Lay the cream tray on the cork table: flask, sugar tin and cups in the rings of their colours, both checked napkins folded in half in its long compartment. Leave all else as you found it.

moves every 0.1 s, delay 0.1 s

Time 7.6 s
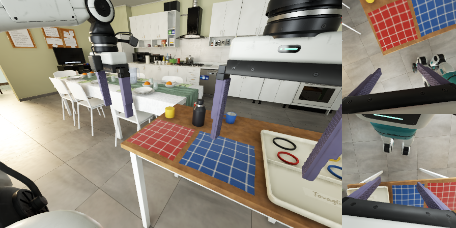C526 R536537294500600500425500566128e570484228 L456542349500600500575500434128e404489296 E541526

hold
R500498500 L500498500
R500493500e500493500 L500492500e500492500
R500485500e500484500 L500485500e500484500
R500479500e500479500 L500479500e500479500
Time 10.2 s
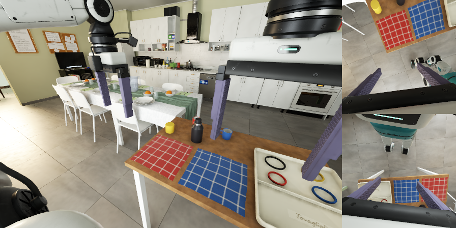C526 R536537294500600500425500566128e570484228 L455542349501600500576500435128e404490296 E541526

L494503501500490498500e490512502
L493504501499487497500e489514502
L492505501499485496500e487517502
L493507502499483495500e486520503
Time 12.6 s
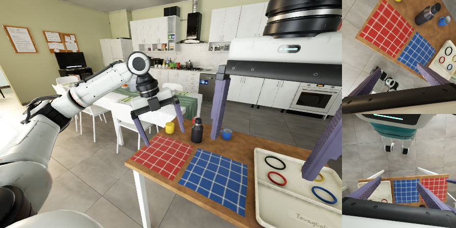C526 R536537294500600500425500566128e570484228 L499572347525597501595476521128e417538332 E541526

L523506491508510505500e521483508
L520505493509509505500e519482506
L516505495509507505500e517481504
L513504496508506505500e515479502
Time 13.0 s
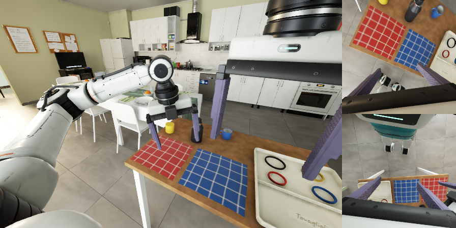C526 R536537294500600500425500566128e570484228 L509574344518598510598482504128e426529335 E541526

L509503498508506505500e515481501
L506502500508506505500e511481499
L504501502508505505500e511481498
L503500503508503505500e510483498
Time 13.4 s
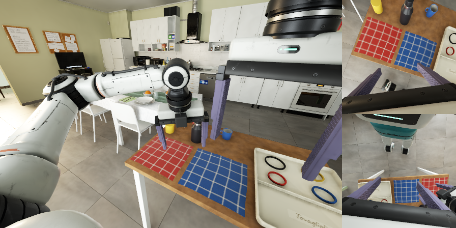C526 R536537294500600500425500566128e570484228 L513575344511597521599490494128e432521335 E541526

L502500503507503504500e508486498
L500500503505502503500e505486497
L499500503504502503500
L500499503504501502500e504491497
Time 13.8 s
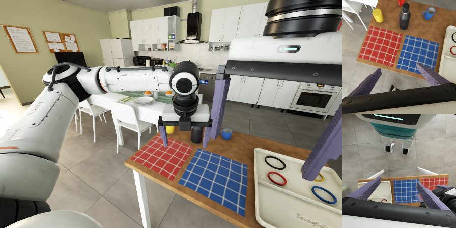C526 R536538294500600500425500566128e570484228 L513576345506595530599497489128e435515334 E541526

L500500502503501502500
hold
hold
hold
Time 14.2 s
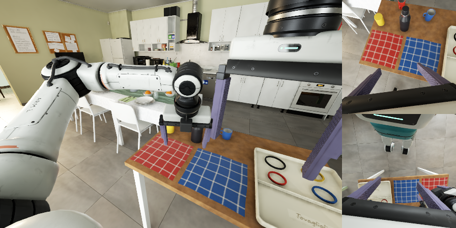C526 R536537294500600500425500566128e570484228 L513575346504594534599500488128e436513334 E541526

hold
E496504
E476522
E447550
E420576
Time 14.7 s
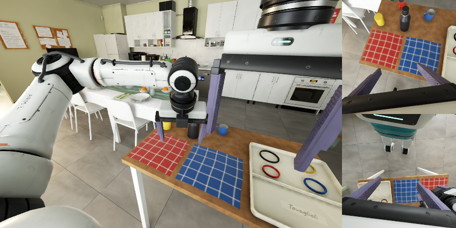C531 R530535297500600500419500559128e570482235 L503573347501594534600500497128e427511328 E536531

E408586
E419576
E447550
hold
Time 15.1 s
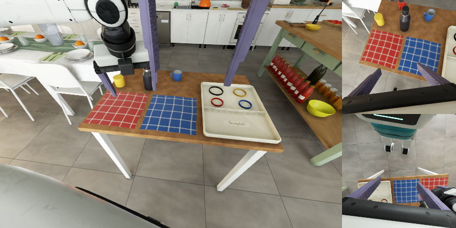C550 R505529308500600500404500528128e563475262 L461567345490594532595500531128e397505301 E516550

hold
hold
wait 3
B501500500
B508500500
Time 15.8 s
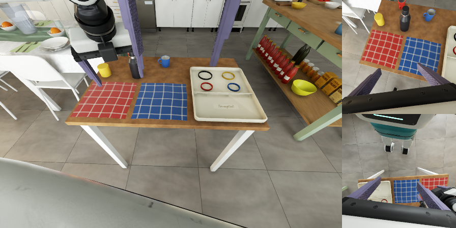C552 R502528308500600500403500525128e562475265 L458566344489594532594500534128e394504298 E514552

B522500500
L500501502 B537500500
B549500499
B555500499
